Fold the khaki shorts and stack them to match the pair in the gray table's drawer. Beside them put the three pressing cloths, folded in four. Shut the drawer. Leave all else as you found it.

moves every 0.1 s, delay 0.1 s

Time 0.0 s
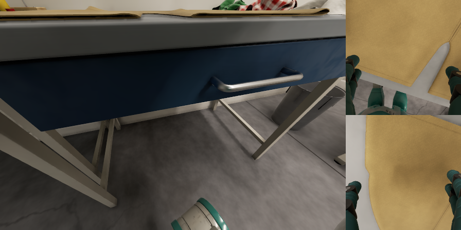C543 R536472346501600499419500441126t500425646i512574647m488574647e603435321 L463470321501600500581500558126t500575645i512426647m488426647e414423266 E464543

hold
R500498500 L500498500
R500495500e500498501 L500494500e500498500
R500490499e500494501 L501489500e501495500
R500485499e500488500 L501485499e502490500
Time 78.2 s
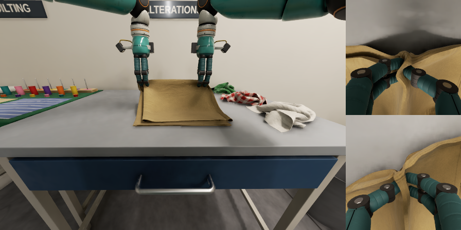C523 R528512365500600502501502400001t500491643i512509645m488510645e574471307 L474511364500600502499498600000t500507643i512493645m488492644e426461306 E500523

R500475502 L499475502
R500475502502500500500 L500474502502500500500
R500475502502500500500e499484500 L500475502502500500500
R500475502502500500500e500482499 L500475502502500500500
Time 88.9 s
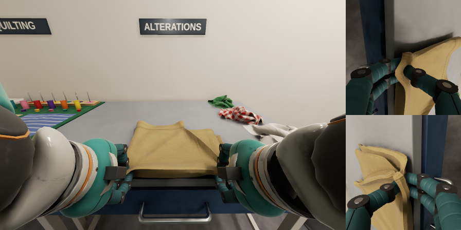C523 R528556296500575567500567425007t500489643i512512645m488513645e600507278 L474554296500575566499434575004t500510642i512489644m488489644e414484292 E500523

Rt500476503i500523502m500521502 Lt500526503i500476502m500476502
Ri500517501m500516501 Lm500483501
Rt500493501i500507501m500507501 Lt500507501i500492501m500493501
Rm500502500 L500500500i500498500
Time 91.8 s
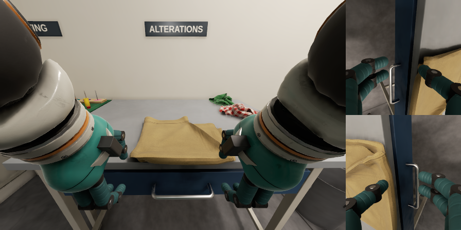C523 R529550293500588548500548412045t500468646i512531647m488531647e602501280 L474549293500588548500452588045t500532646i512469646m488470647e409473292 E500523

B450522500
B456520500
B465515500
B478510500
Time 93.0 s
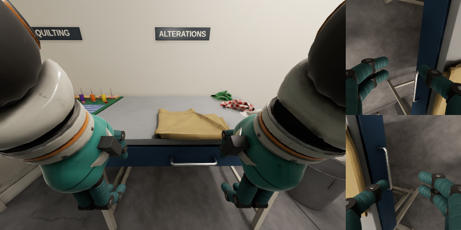C523 R529550293500588548500548412045t500468646i512531647m488531647e602501280 L474549293500588548500452588045t500532646i512469646m488470647e408473292 E500523

R500507505505500500500m500499500 L498498503
R500514510510500500500t500501500i500499500 L495495507
R499517512512500500500 L494494509501500500500
R499517512512500500500t500502500m500499500 L494495509
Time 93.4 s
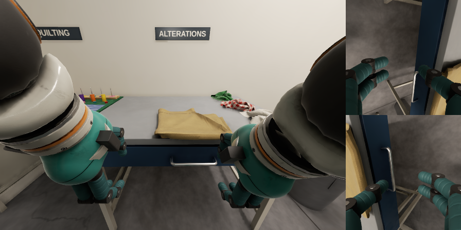C523 R529556298500580560500560420044t500469646i512530647m488530647e602504279 L472547296500587549500451587045t500532646i512469646m488470647e406470291 E500523

R500518511512500500500t500501500 L494495509501500500500
R500517511512500500500t500502500i500498500m500499500 L494494509
R500517511512500500500t500501500i500499500 L494494508
R500517512512500500500i500499500m500499500 L495495508501500500500
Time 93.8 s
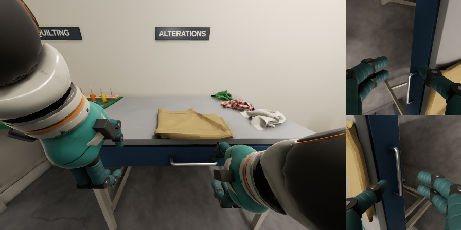C523 R529562302500569572500572431042t500470646i512529647m488529647e601510276 L470545299500587549500451587045t500532646i512469646m488470647e402467289 E500523

R499517512512500500500 L495495509
R499517512512500500500i500499500m500499500 L494494509
R500517512512500500500 L494494509
R500516512511499500500t500502500 L494495509501500500500
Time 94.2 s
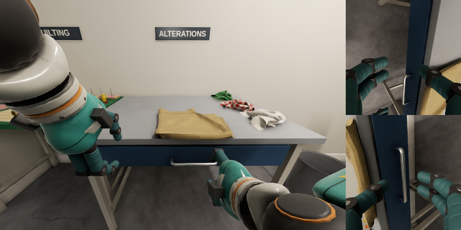C523 R528569308500555583500583445041t500470646i512528647m488529647e598516273 L467543303500587550500450587045t500532646i512469646m488470647e398465286 E500523

R500515514509499500500i500499500m500498500 L494495509e496491496
R500515515508500500500m500499500 L495495508
R500514516507500500500t500504499i500496499m500496499 L494495508501499500500
R500513517507500500500t500501500i500499500m500499500 L494494509
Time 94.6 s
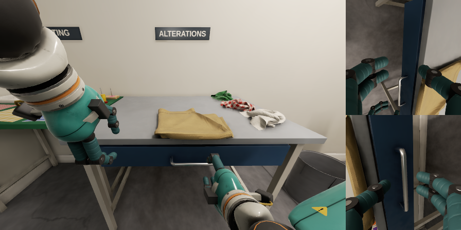C523 R528576315499544590500590456037t500473646i512527647m488527647e596519272 L465541307500586551499449586045t500532646i512469646m488470647e396461285 E500523

R500512518507500500500t500504499i500497499m500497499 L495494509501500500500
R500512516506500500500t500500501i500499500m500499500 L495495508
R500508509t500499500 L496497505
Rt500499500
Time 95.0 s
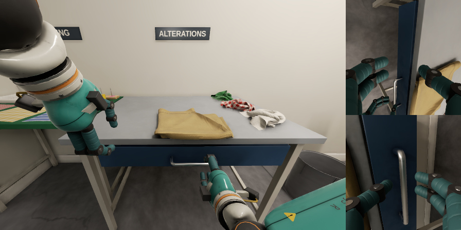C523 R528580321500536593500593464034t500474646i512525646m488525646e593522271 L462538310500585552499448585045t500532646i512469646m488470647e393459282 E500523

hold
hold
R500501504t500501500
R500502507t500504499i500497500m500497500
R500503508t500502500i500498500m500498500
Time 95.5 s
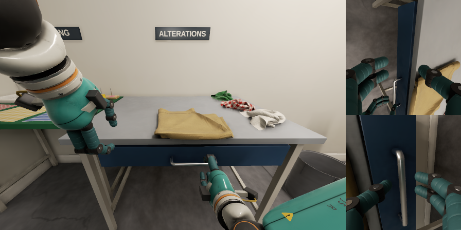C523 R528580322500536593500593464034t500474645i512525646m488525646e593521272 L462538310500585552499448585045t500532646i512469646m488470647e393459283 E500523

R500503507t500504499i500497499m500497499
R500503507t500501500i500498500m500499500
R500503507t500504499i500496499m500496499
R500502506t500502501i500498501m500498501
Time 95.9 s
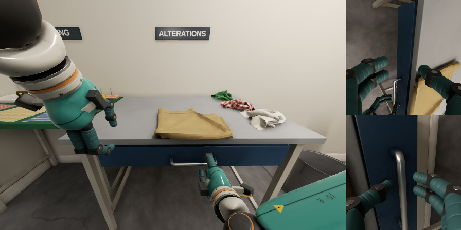C523 R528582325500536593500593464028t500478645i512522646m488522646e592521272 L462538310500585552499448585045t500532646i512469646m488470647e393459283 E500523

R499501504t500504500i500498500m500498500
R500501503t500512496i500491498m500492498
R500501503t500504500i500496500m500496500
R500501503t500501501i500497501m500497501
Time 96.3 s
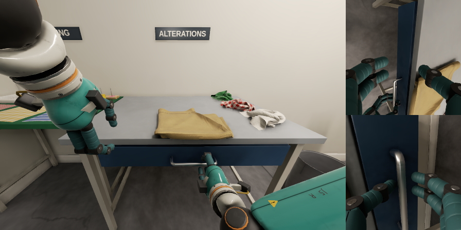C523 R528582327500536593500593464015t500485643i512517645m488517645e592521273 L462538310500585552499448585045t500532646i512469646m488470647e393459283 E500523

R500502503t500498501i500501501m500501501
Rt500506498i500495499m500495499
Rt500513495i500490496m500490496
Rt500500501i500499500m500499500
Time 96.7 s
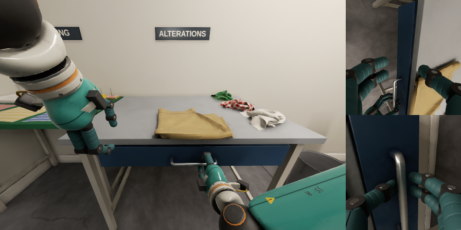C523 R528583328500536593500593464010t500487644i512514646m488515646e591521273 L462538310500585552499448585045t500532646i512469646m488470647e393459283 E500523

Rt500505498i500495499m500496499
Rt500513493i500491496m500491496
Rt500521488i500484493m500484493
Rm500487494
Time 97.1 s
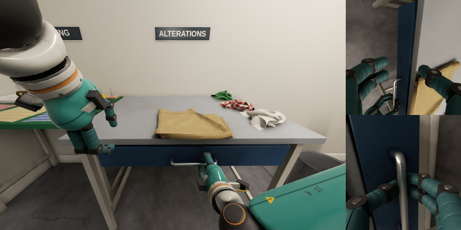C523 R528583329500536593500593464000t500491643i512507644m488507643e591521273 L462538310500585552499448585045t500532646i512469646m488470647e393459282 E500523

Rt500519490i500487494m500488495
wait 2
Ri500488495m500489496
Rt500517491
Ri500488494m500489495
Rt500518490i500487494m500489494
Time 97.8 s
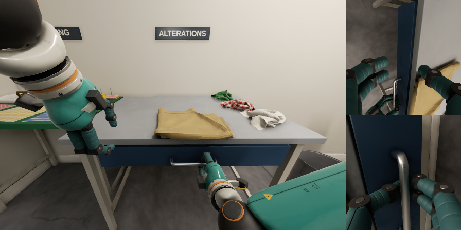C523 R528582329500536593500593464000t500495642i512503643m488503643e591521273 L462538310500585552499448585045t500532646i512469646m488470647e393459282 E500523

Rt500519490m500488494
B498500500
Rt500519489i500486493 B496500500
B494500500
Rt500520488i500485492m500487493 B493500500
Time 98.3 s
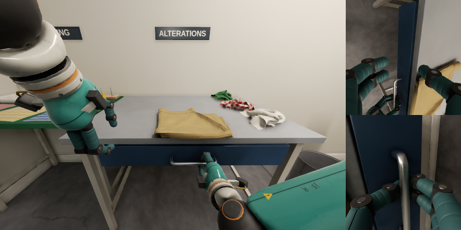C523 R528582330500536593500593464000t500495643i512503644m488503644e591521273 L462538310500585552499448585045t500532646i512469646m488470647e393459282 E500523

B492500500
B491500500
B491500500
B490500500
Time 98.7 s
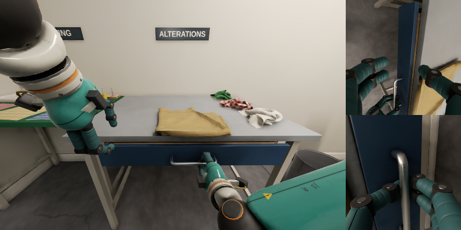C523 R528582330500536593500593464000t500495643i512503644m488503644e591521273 L462538310500585552499448585045t500532646i512469646m488470647e393459282 E500523

B490500500
B490500500
B490500500
B491500500
